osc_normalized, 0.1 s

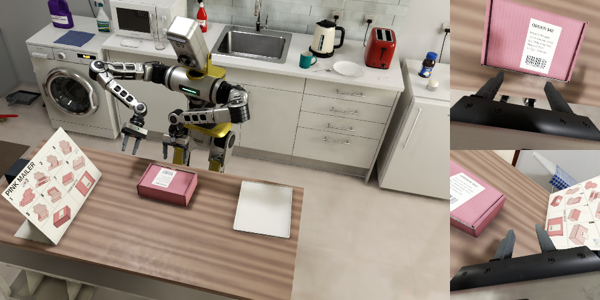R 466 -119 139, 82 22 -53, 54 -60 59, 43. L 399 89 125, 24 4 -97, 18 -98 0, 84. Base. Camera 1534 887 1373, -68 -33 -65, -45 89 3

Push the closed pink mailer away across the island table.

[0.034, -0.106, 0.019, 0.134, 0.027, -0.048, 0.21, -0.034, -0.012, -0.047, 0.012, -0.057, -0.004, -0.70, 0.000, 0.000, 0.000]
